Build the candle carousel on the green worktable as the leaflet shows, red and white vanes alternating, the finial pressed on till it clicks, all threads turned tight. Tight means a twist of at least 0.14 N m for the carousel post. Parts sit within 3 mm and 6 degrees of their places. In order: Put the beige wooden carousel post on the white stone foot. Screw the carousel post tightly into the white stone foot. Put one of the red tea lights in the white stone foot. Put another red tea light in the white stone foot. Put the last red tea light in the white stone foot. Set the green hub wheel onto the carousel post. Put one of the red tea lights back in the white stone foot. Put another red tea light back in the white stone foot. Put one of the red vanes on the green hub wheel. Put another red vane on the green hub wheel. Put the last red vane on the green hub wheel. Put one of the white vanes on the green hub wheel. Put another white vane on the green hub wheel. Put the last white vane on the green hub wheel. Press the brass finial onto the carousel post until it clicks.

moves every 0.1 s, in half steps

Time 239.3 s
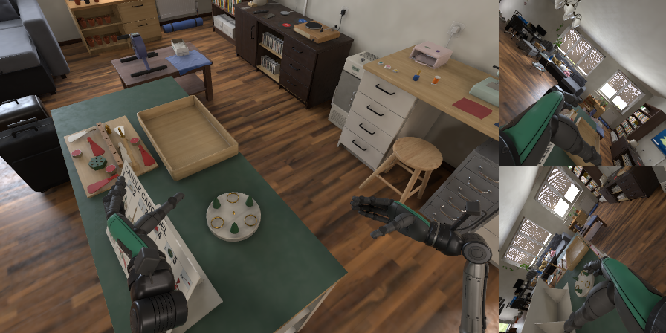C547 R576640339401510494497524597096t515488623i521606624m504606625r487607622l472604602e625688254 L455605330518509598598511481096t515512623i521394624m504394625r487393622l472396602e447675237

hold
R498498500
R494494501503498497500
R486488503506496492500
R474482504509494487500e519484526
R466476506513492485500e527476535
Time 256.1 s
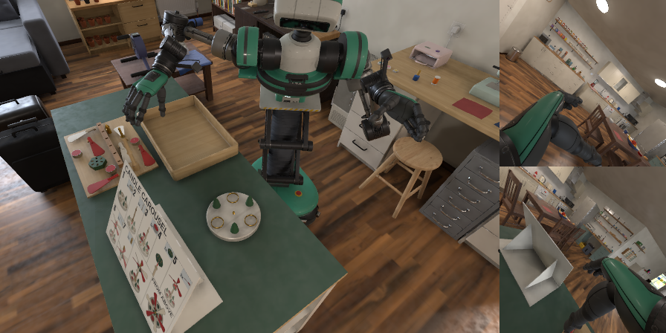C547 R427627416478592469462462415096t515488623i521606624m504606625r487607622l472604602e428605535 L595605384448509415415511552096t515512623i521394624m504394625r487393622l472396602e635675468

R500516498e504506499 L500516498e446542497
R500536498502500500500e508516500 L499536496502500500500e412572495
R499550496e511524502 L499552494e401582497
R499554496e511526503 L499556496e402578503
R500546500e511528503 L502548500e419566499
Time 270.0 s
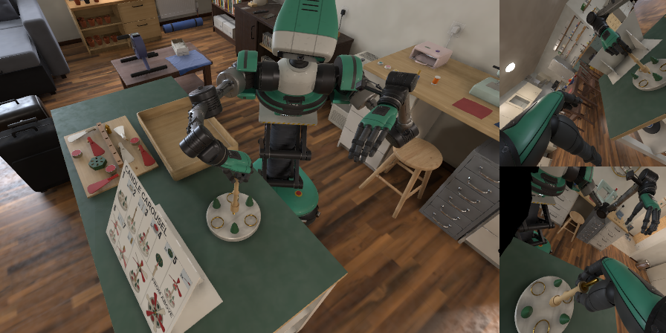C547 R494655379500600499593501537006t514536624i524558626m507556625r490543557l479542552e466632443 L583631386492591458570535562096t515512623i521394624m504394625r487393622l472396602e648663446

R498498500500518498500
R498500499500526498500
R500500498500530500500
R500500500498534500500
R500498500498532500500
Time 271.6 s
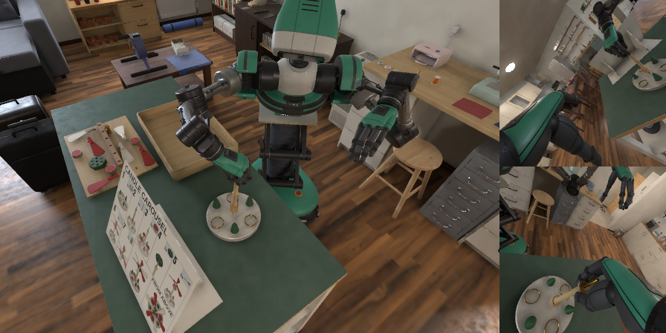C547 R493655378500600499600500496006t514536624i524558626m507556625r490543557l479542552e453636451 L583631386492591458570535562096t515512623i521394624m504394625r487393622l472396602e648663446

R498510500
R498510500
R500510502
R500510502
R498510500
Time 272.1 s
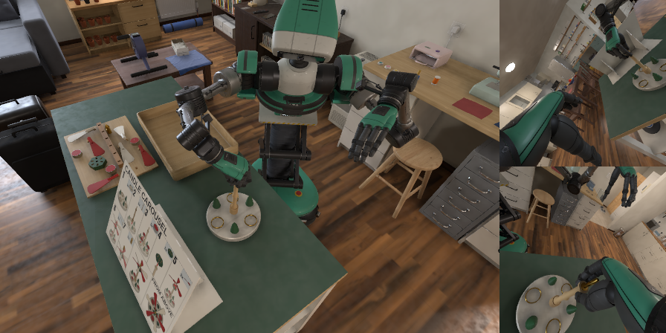C547 R493658378500600499600500496006t514536624i524558626m507556625r490543557l479542552e452637451 L583631386492591458570535562096t515512623i521394624m504394625r487393622l472396602e648663446

R498508500
R496508499t503507498
R494506499
R491504498
R489502498
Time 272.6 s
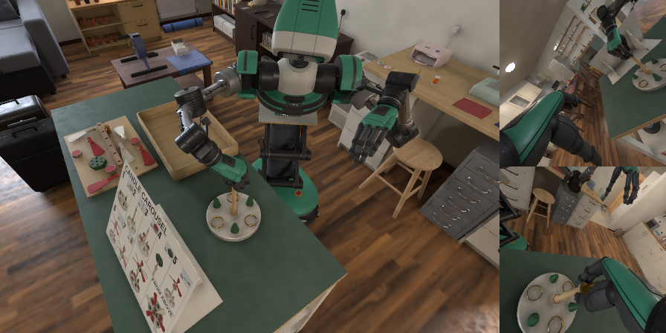C547 R491661377499600499600500496007t515534625i524556625m507556625r490543557l479542552e452638451 L583631386492591458570535562096t515512623i521394624m504394625r487393622l472396602e647663446

R502498501i499496499
hold
hold
hold
hold
hold
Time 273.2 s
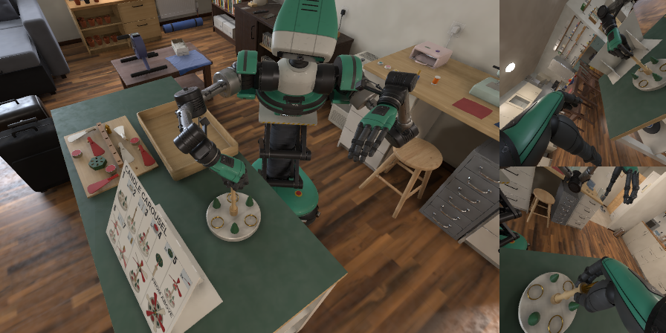C547 R491661378500600499600500496007t516534625i524556625m507556625r490543557l479542552e452638451 L583631386492591458570535562096t515512623i521394624m504394625r487393622l472396602e647663446

R502498501498538500500
R502498501498576500500t501515495i499495498m499498499
R500498502498588499500t502518495i499494498m499496499
R502496500497588497500t503519493i498493497m499495498r500500499l500500499e453494553
R502496500500590498500t503519493i498492497
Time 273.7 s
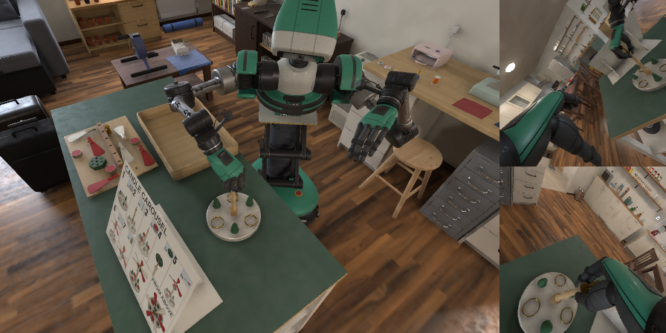C547 R491661378499600499575500433005t514536624i524556625m506556625r490543557l479542551e440639463 L583631386492591458570535562096t515512623i521394624m504394625r487393622l472396602e648663446

R502496500500590498500
R502496500498590499500t503518494
R502496500498590500500
R501496498500590500500
R503494497500584500500e518478479
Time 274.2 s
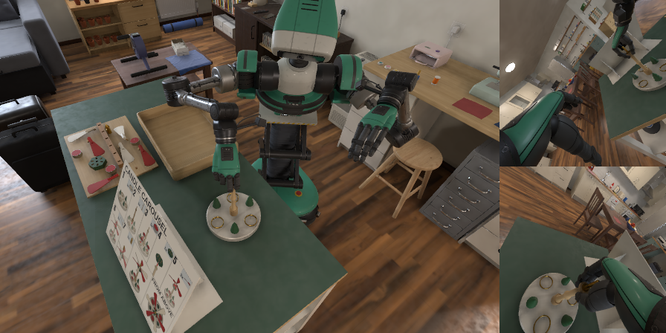C547 R491661378501600500501500400005t514536624i524556625m506556625r490543556l478542551e438636466 L583631386492591458570535562096t515512623i521394624m504394625r487393622l472396602e648662446

R501494498498552500500
R501494498499520502500
hold
hold
R500496498502536500500
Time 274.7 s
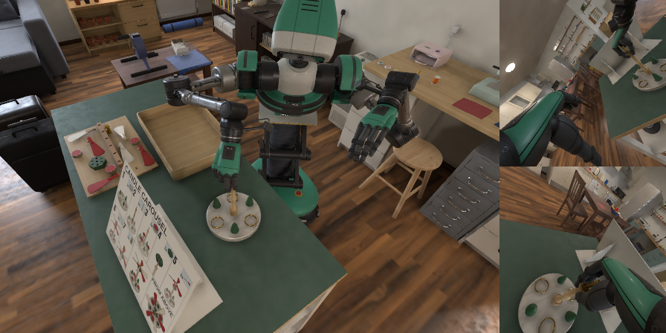C547 R491661378500600499482499402005t513536624i524556625m505556625r490543556l478542551e439634464 L583631386492591458570535562096t515512623i521394624m504394625r487393622l472396602e648663446

R500496498502574500500
R501494496502590500500
R501496498502592501500e561476446
R501496498502590501500e566464451
R500496498502590501500e572448458
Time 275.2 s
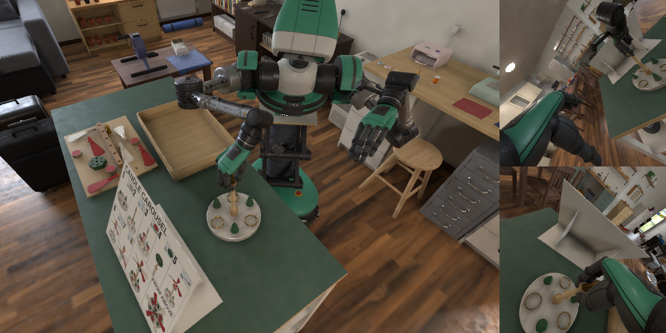C547 R491661378501600500416501446005t513536624i524555625m505557625r490543556l478542551e452629453 L583631386492591458570535562096t515512623i521394624m504394625r487393622l472396602e647663446

R500496498502592501500t506518494m500494497e574440468
R500496498502592500500e582440472 Le500502500
R498496499502590500500e586438481
R498496499500584502500
R498494500500554502500
